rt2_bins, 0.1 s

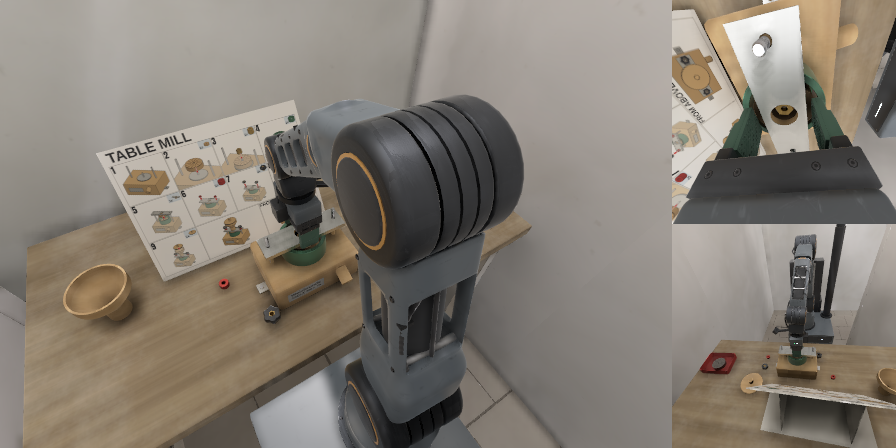R 412 -27 147, 1 0 -100, -100 0 -1, 63. Base. Camera 7 127 662, 56 -33 -76, -51 -86 0

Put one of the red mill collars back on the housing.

0 127 126 142 128 128 128 84 128 128 128
